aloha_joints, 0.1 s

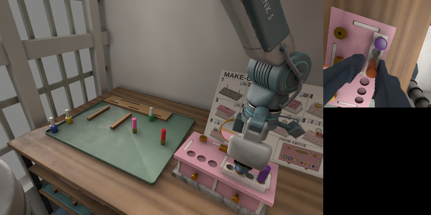R joints 40 47 90 -1 44 -126, 495 -394 143, -2 -1 -100, -100 5 2, 27. Torso joints 298. Base. Camera 111 -376 483, 75 44 -49, 52 -85 4
[0.697, 0.815, 1.564, -0.023, 0.768, -2.205, 0.30, 0.298, 0.000, 0.000, 0.000]

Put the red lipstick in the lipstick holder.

[0.696, 0.799, 1.567, -0.023, 0.780, -2.205, 0.35, 0.298, 0.000, 0.000, 0.000]
